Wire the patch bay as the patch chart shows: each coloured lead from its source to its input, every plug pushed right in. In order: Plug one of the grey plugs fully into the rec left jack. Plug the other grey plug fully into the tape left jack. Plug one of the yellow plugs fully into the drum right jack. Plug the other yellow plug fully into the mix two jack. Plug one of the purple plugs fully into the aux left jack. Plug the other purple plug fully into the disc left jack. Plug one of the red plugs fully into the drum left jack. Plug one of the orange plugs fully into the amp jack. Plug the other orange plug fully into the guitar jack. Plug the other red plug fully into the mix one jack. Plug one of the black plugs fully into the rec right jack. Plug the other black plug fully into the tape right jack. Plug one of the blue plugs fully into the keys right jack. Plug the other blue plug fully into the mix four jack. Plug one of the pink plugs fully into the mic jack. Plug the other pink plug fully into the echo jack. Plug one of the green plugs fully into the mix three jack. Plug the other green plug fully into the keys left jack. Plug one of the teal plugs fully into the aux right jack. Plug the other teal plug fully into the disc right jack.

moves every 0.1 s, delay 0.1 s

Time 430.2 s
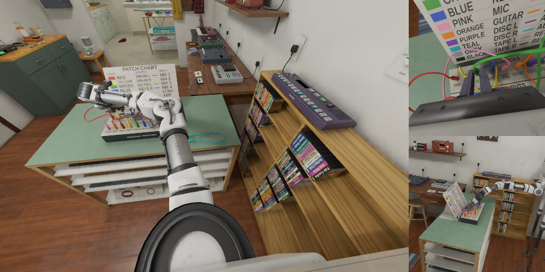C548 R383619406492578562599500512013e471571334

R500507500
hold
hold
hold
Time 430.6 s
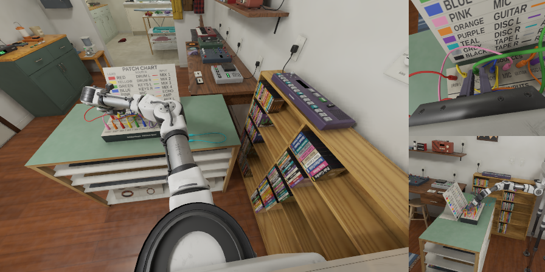C548 R383621406492578562599500512013e471573334

hold
hold
hold
R500502500501500501500
R500504500502500501500
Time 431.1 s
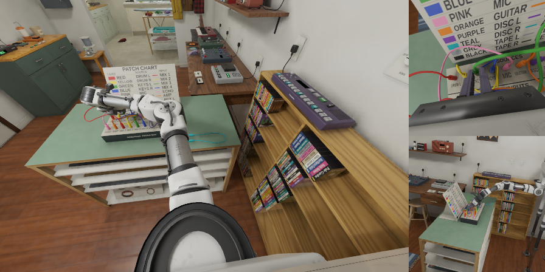C548 R383621406492578562599500512013e471573334

R501505500502500500500
R501504500502500500500
hold
R500501500
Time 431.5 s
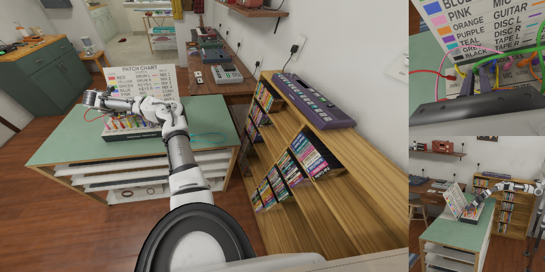C548 R384623406492576565599500512013e472574334

hold
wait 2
R500501501
R500502503
R498502506
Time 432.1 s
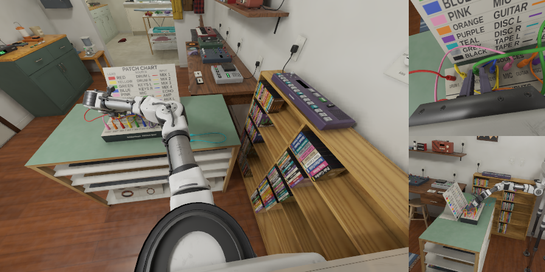C548 R384624406492576565599500512013e472574334

R495501509
R493501510
R492500510
R492500510
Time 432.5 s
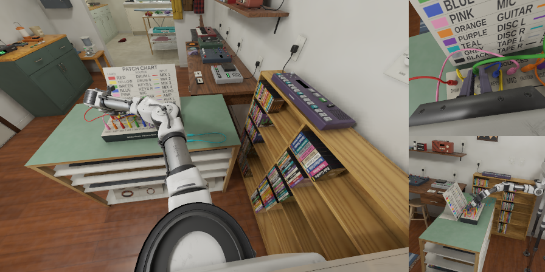C548 R382624410492576565599500512013e468575333

R493500509
R496500506
R499500502
R502500497
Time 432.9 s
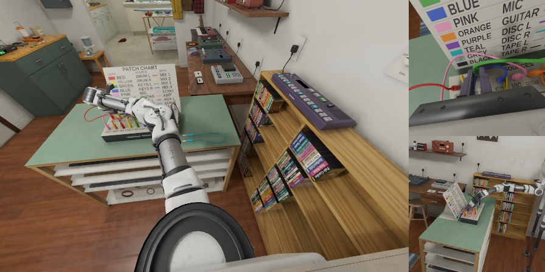C548 R380624413492576565599500512013e463576331

R505500493
R506500493e510495504
R505499494
R504498494
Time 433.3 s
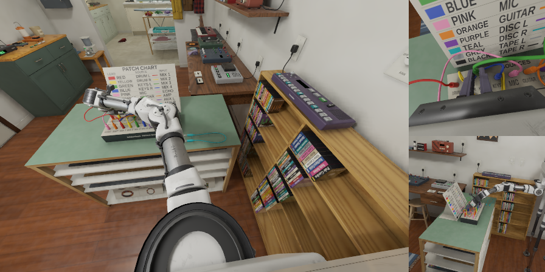C548 R381624410492576565599500513013e467575333

R504497494
R504498493
R505499491
R504500493
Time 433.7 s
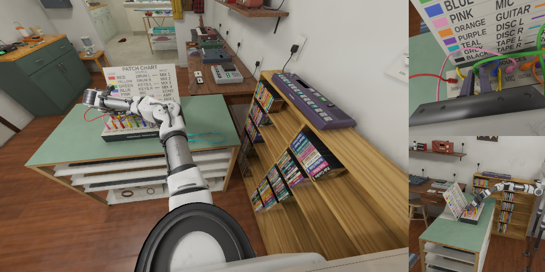C548 R383623407492576565599500513013e470574333

hold
hold
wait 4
R499500500
hold
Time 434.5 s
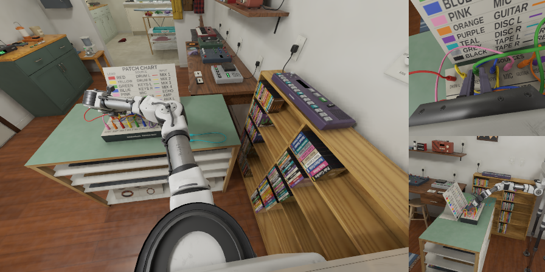C548 R384623406492576565599500512013e471574334

R499500500
hold
hold
R500499500
R499498500499500500500
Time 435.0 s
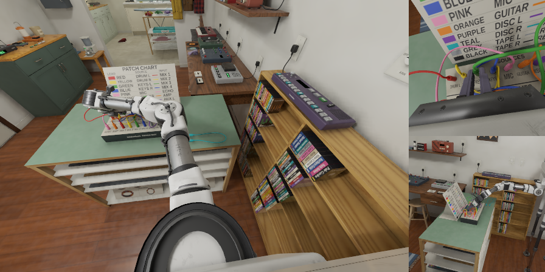C548 R383623406492576565599500513013e471574334

R499498500498500500500
R499501501
R500503502
R500504503
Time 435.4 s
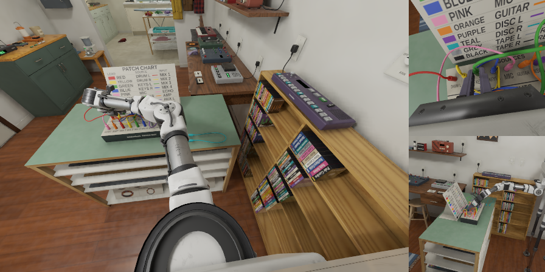C548 R383623407492577563599500512013e470574334

R500503504
R500503503
R500503502
R500505500
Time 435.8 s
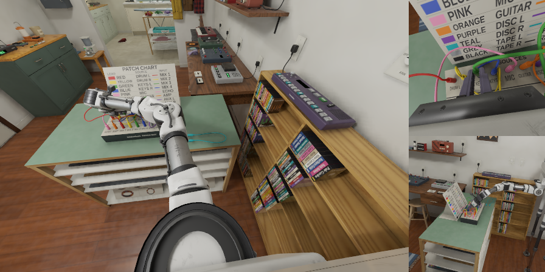C548 R383624408492577563599500512013e470575334

R500507500
R500510500
R500512501
R500514501
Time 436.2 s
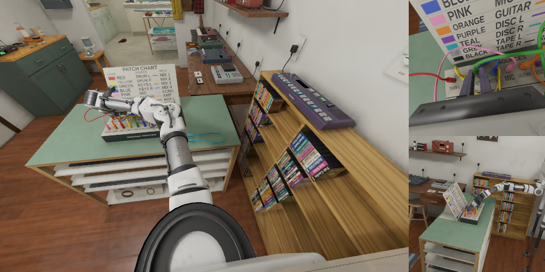C548 R383626408492577564599500512013e469576334

R499510501500500500500
R499509499
R499512499
R499514500e499502500
